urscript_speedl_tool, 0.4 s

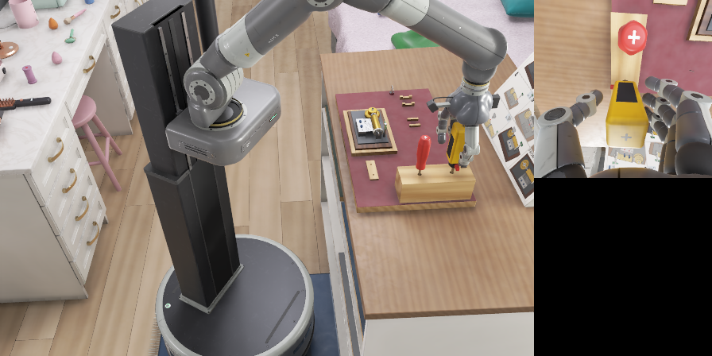R 432 880 1018, 0 100 0, -2 0 100, 67, tips 0 -46 176, 30 44 178, 0 44 178, -30 44 178. Base. Camera 1066, -4 68 73, 100 6 0

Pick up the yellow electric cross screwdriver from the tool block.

speedl(in_tool([-0.001, 0.000, 0.055, 0.00, 0.00, 0.00]), a=5)
rq_move(142)
set_thumb([0.000, 0.000, 0.000])
set_index([0.000, 0.000, 0.000])
set_middle([0.000, 0.000, 0.000])
set_ring([0.000, 0.000, 0.000])
set_base([0.000, 0.000, 0.000])
